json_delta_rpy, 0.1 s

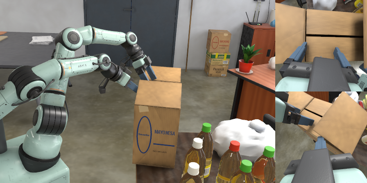R 8 555 1091, 9 76 -65, 99 -12 0, 0. L -43 697 1076, 45 28 -85, 53 -85 0, 94. Camera 860 -196 1576, -68 61 -40, 66 75 3

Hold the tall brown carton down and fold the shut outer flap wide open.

{"right": {"position": {"x": 7.5, "y": -8.2, "z": 13.1}, "rotation": {"roll": 0.8, "pitch": 0.1, "yaw": -3.1}}}
